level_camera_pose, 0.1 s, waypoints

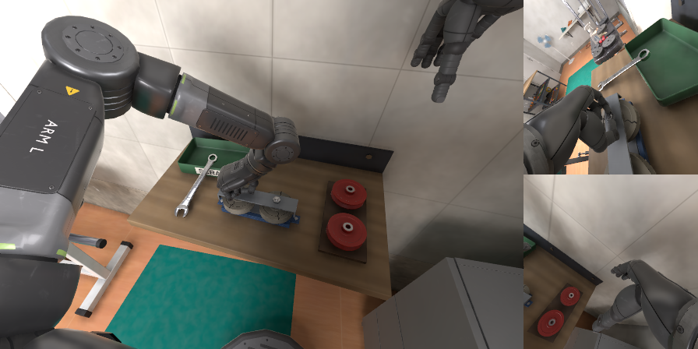R 247 152 341, 0 100 0, 24 0 97, 96, tips 15 -12 123, 21 106 124, 4 106 125, -13 107 122, -28 104 102. L -72 476 374, 0 100 0, 100 0 -7, 5, tips 17 -33 106, 18 -60 108, 6 -45 63, -10 -43 56, -22 -41 51. Base. Head 14 46. Camera 1416, -2 73 68, 100 2 0
R562538335500600500524500597096t500500500i500500500m500500500r500500500l500500500 L482619343500600500600500493005t500500500i500500500m500500500r500500500l500500500 B500500500 E500500

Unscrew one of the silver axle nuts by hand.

L482619343500600500600500493000t500497498i501505497
